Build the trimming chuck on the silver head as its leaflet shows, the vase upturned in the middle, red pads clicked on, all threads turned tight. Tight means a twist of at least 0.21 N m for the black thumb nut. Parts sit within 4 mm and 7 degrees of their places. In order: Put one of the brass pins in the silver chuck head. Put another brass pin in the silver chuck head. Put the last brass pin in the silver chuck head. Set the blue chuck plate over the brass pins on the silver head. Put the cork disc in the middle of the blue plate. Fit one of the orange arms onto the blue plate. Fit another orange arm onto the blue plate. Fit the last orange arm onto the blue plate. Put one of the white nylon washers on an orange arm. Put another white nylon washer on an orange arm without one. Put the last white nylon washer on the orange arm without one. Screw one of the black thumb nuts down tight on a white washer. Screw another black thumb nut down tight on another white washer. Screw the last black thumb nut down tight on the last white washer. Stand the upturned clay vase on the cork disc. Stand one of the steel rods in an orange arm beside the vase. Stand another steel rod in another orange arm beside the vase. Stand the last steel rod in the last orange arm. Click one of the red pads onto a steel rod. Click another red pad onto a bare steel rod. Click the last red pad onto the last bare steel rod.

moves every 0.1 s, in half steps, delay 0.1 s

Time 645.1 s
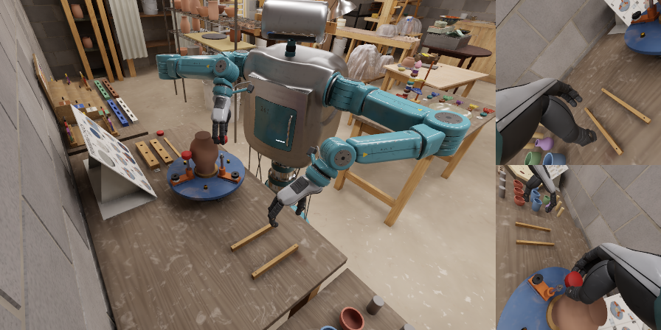C538 R478617433500600500477500403027t515524624i523566625m506566625e423578499 L527635365500600500590500544064t515493624i524414626m506414626e621578387

R500518500
R500510503
R498508501
Ri498484494m500484494
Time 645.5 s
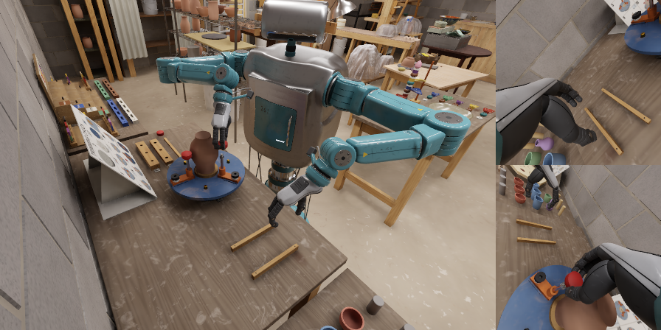C538 R478620433500600500477500403027t515524624i523566625m506566625e423580499 L527634365500600500590500544064t515493624i524414626m506414626e621578387

hold
hold
R500502500
R499504498
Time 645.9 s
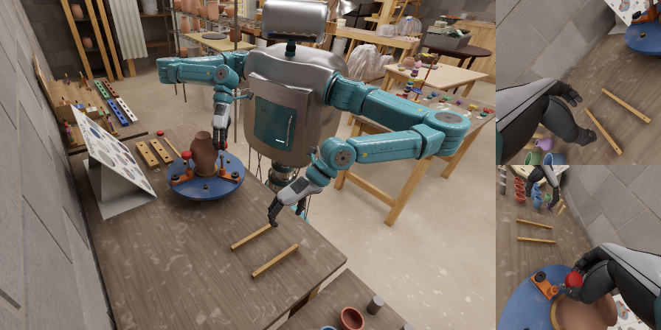C538 R478620433500600500477500403027t514524624i523566625m506567626e423580499 L527634365500600500590500544064t515493624i524414626m506414626e621578387

R499506498
R498508497
R498512497
R498512497
